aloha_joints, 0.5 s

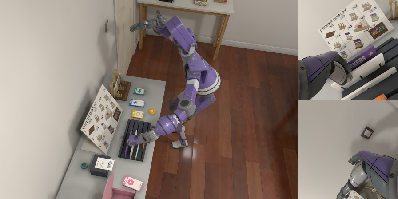R joints 97 58 -16 140 -121 82 -28, 458 -152 531, 58 81 6, 79 -54 -29, 96, tips 15 -12 123, 21 106 124, 4 106 125, -13 107 122. L joints 116 74 -113 52 147 -42 -65, 537 575 81, 11 -3 -99, -95 27 -12, 2, tips 15 -39 123, 23 -57 124, 6 -56 124, -10 -43 56. Torso joints 405. Base. Camera 604 1532 1675, -11 -65 -76, -99 11 5
[2.031, 1.293, -1.971, 0.914, 2.565, -0.736, -1.133, 0.02, 0.015, -0.039, 0.123, 0.023, -0.057, 0.124, 0.006, -0.056, 0.124, -0.010, -0.043, 0.056, 1.690, 1.011, -0.286, 2.448, -2.110, 1.429, -0.496, 1.00, 0.015, -0.012, 0.123, 0.021, 0.106, 0.124, 0.004, 0.106, 0.125, -0.013, 0.107, 0.122, 0.405, 0.000, 0.000, 0.000]

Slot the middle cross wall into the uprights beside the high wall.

[2.099, 1.315, -1.970, 0.943, 2.480, -0.768, -1.061, 0.00, 0.016, -0.048, 0.120, 0.022, -0.054, 0.123, 0.006, -0.050, 0.122, -0.010, -0.043, 0.056, 1.690, 1.010, -0.287, 2.448, -2.111, 1.429, -0.496, 1.00, 0.015, -0.012, 0.123, 0.021, 0.106, 0.124, 0.004, 0.106, 0.125, -0.013, 0.107, 0.122, 0.405, 0.000, 0.000, 0.000]
